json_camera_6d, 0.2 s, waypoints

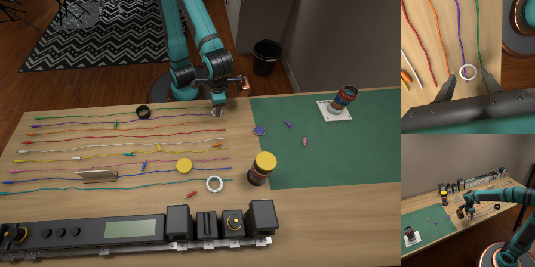R 67 -107 811, 5 52 85, -12 -84 52, 58. Base. Camera 1432, -5 -52 -85
{"arm": {"position": [0.067, -0.107, 0.811], "rotation": [-0.992, 0.126, -0.018, -0.117, -0.844, 0.523], "gripper": 0.058}, "base": [0.000, 0.000, 0.000]}

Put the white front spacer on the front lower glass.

{"arm": {"position": [0.068, -0.106, 0.812], "rotation": [-0.992, 0.126, -0.018, -0.116, -0.844, 0.524], "gripper": 0.058}, "base": [0.000, 0.000, 0.000]}
